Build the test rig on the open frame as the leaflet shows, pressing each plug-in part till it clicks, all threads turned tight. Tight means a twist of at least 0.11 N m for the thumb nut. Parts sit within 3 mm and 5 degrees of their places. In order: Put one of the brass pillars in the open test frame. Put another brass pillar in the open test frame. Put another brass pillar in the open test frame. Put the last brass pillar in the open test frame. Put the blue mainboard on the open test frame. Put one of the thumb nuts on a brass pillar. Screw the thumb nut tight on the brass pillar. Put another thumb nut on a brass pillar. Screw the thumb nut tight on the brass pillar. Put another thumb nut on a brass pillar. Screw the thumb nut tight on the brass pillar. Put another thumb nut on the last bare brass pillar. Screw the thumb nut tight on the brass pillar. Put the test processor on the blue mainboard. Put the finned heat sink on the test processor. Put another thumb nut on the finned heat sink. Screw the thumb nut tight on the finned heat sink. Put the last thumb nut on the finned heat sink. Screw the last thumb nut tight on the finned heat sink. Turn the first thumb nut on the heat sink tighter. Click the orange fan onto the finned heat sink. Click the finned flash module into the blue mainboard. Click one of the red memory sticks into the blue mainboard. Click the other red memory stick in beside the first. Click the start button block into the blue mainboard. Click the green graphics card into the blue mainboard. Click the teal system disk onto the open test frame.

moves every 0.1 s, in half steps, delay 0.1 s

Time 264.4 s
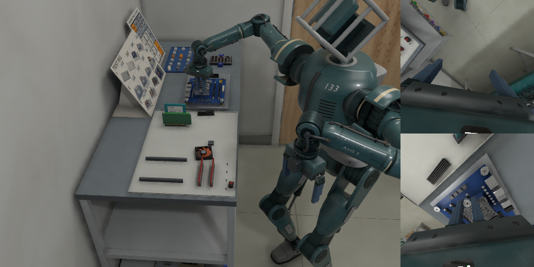C537 R487744650500600499420500560018e557675672 L558701446499600500550500413110e627668422

R502500500500622502500e500502500
R502500500500624500500
R502500498500624500500
R502500498500624500500e500500500
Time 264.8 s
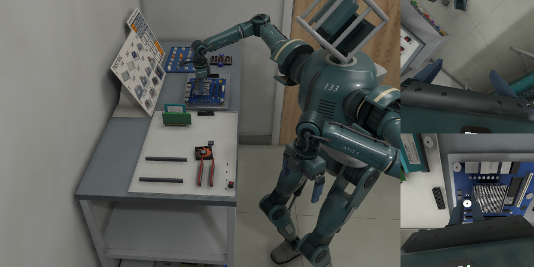C537 R487744650500600499497501600018e557675672 L558701446499600500550500413110e627668422

R502500498500624500500
R502500498500622500500
R502500498500622500500e500500500
R502498498500622500500
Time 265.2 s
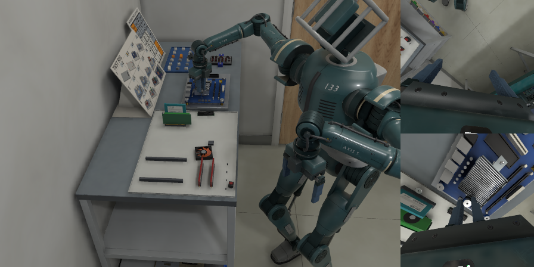C537 R487744650500600499577501564018e557674672 L558701446499600500550500413110e627668422

R502498498500622500500
R500498498500624500500e498504500
R500498498500624500500
R500498498500622500500
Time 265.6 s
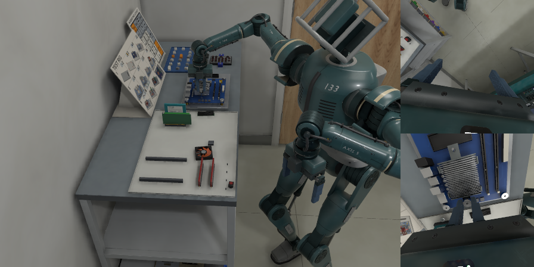C537 R487744650500600499598500480018e557674672 L558701446499600500550500413110e627668422

R500498498500596500500
R500498498500548502500
hold
R500498498500502500500
